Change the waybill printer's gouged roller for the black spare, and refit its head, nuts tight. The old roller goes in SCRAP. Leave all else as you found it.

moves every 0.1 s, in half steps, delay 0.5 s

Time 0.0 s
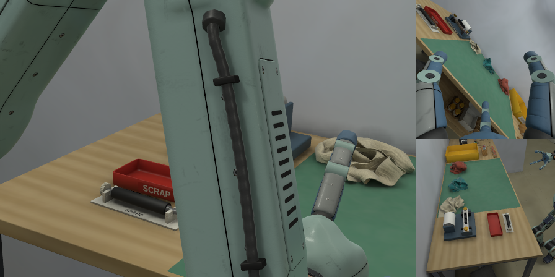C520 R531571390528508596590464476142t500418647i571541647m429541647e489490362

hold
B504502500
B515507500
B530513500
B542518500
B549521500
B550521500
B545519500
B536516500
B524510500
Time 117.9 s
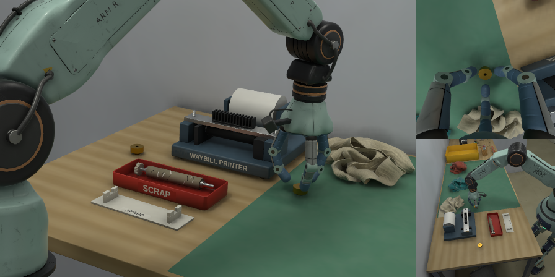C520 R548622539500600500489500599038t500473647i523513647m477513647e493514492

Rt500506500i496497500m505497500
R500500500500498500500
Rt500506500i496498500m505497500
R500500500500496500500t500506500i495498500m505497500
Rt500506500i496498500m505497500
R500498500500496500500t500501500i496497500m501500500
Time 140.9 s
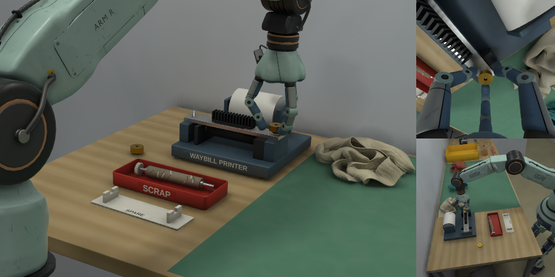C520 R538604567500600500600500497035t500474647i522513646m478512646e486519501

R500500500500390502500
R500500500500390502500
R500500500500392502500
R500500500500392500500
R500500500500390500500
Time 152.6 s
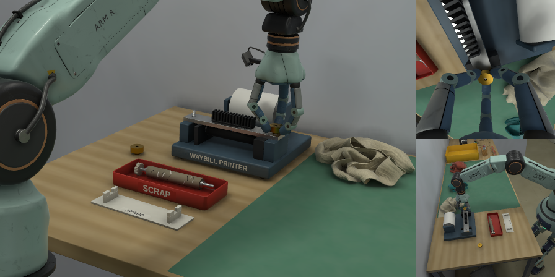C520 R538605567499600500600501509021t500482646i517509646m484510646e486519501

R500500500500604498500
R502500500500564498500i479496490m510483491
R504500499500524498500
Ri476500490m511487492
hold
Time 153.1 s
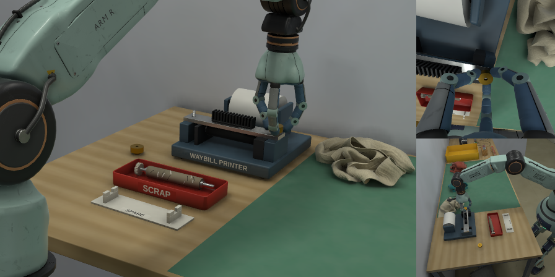C520 R537605566500600500550500413021t500482646i518507646m486512646e486519501

R500500498498506500500t500515492m514485490
R500500498498532500500t500516492i477500489m516484489
R499500496500562498500i476501489m516483489
R499498496500576498500
R500500498500574498500i475503490m513480489
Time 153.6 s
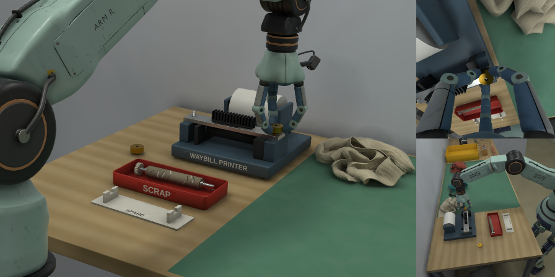C520 R538605567500600500512500401021t500482646i518504646m484509646e486519501

R500500498500548498500i475505489m512478488
R497498497500518500500t501515492i475507490m512476488
hold
Rt501516492m511475488
Rt501512494i481503492m512483491
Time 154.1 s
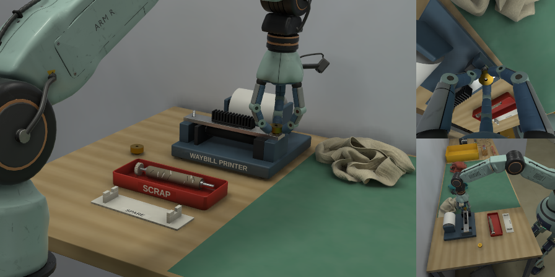C520 R538605567500600500468500405020t500483646i518502645m486513646e486519501

Rt500504498i494500498m504494498
R498498499t500499500i501501500m499500500
R498496499t500497500i502503500m497501500
R500494498t500496500i503504500m495502500
R500486500t500493499i505507500m492502500
R499476502500494500500t500494500i504510501m494500501
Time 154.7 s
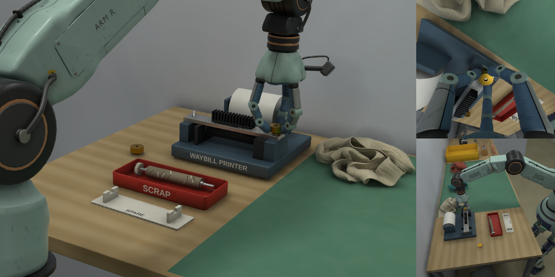C520 R538605567500600500455500411020t500483646i518502645m486513646e486519501

R493466504500464500500t500497500i502508501m496498501
R483462504500428500500i500505501
R463470509500408502500
R448482513500400502500
R440492515500398502500
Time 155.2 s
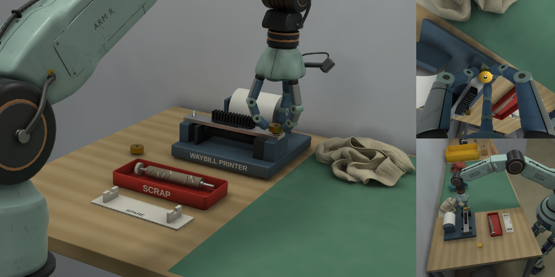C520 R538603567500600500455500411033t500475646i523506645m480515646e486518501

R437498513499396502500
R436500516499396502500
R436500516500396502500
R438500515500398502500
R438500515500398502500
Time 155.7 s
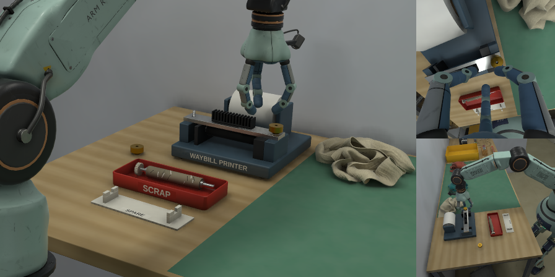C520 R528595569500600500528500404037t500474646i524513647m478513647e481513500

R438504515499398504500
R439508513499398504500
R442514514500398502500
R442518514500396502500
R439520513499396502500
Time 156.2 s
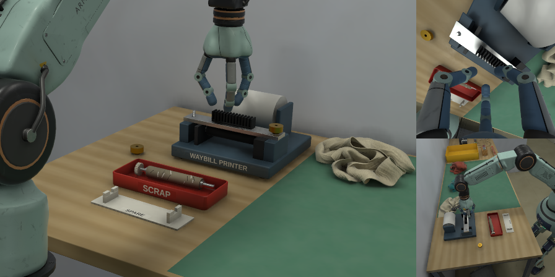C520 R511595573501600500596499471037t500474646i524513647m478513647e472507500

R439522513499396502500
R442522514500396502500
R444524514500398502500
R445530511499398502500
R448536513499396502500
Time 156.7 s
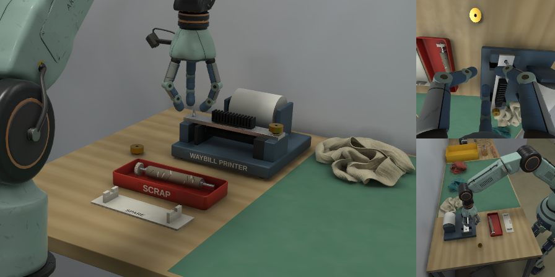C520 R492599577500600500571500570037t500474646i524513647m478513647e464505502

R451538512499400504500
R455536509501406504500
R463530509500424502500
R475520506500446500500
R486510503500472500500
